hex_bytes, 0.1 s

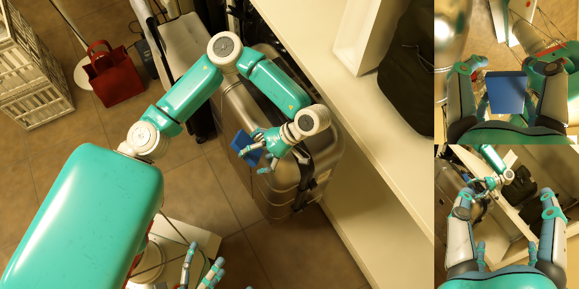R -80 784 98, 62 7 78, 78 5 -62, 126, tips 0 -73 123, 72 0 123, 0 72 123, -72 0 123. L 7 930 419, -65 76 -7, 21 9 -97, 85, tips 0 47 123, 47 0 123, 0 -51 123, -51 0 123. Camera 1724, -10 89 44, 99 11 0

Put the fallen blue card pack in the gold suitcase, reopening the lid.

80080080080080080000080080080080080080080080080080080080083A79178C77E7B56AF717800800800800800800800800800800800800
